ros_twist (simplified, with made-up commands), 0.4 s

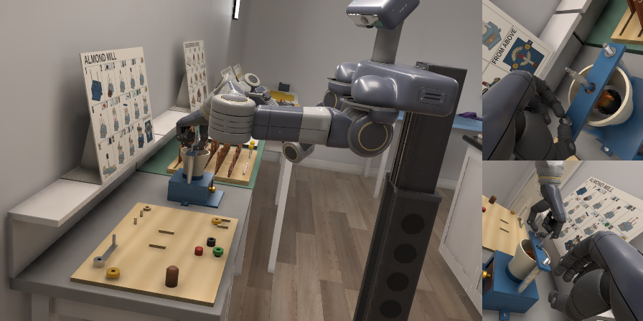R 471 -283 217, 22 48 -85, 31 79 53, 20, tips 15 30 124, 21 64 125, 4 64 125, -12 65 122, -28 67 109. L 520 -61 170, 6 3 -100, -86 50 -3, 3, tips 17 -33 107, 18 -58 109, 7 -44 67, -10 -41 60, -22 -40 54. Base. Camera 272 1210 549, 7 -95 -29, -99 -11 13

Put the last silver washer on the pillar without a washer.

right_twist: {linear: {x: 0.000, y: 0.000, z: 0.000}, angular: {x: 0.00, y: 0.00, z: 0.00}}
right_gripper: {position: 0.020}
right_thumb: {thumb_x: 0.000, thumb_y: 0.000, thumb_z: 0.000}
right_index: {index_x: 0.000, index_y: 0.000, index_z: 0.000}
right_middle: {middle_x: 0.000, middle_y: 0.000, middle_z: 0.000}
right_ring: {ring_x: 0.000, ring_y: 0.000, ring_z: 0.000}
right_little: {little_x: 0.000, little_y: 0.000, little_z: 0.000}
left_twist: {linear: {x: 0.000, y: 0.001, z: -0.014}, angular: {x: 0.00, y: 0.00, z: 0.00}}
left_gripper: {position: 0.001}
left_thumb: {thumb_x: 0.000, thumb_y: 0.000, thumb_z: 0.000}
left_index: {index_x: 0.000, index_y: 0.000, index_z: 0.000}
left_middle: {middle_x: 0.000, middle_y: 0.000, middle_z: 0.000}
left_ring: {ring_x: 0.000, ring_y: 0.000, ring_z: 0.000}
left_little: {little_x: 0.000, little_y: 0.000, little_z: 0.000}
cmd_vel: {linear: {x: 0.000, y: 0.000}, angular: {z: 0.000}}
